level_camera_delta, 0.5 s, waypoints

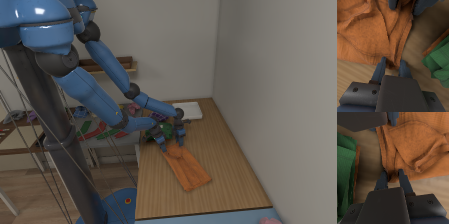R -75 878 966, 23 97 5, 43 -5 -90, 31. L 35 880 1020, 2 100 -8, -44 8 89, 34. Camera 895, -2 53 85, 100 5 0

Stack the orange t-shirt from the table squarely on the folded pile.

R502502495500500501486 L502502495501500501484
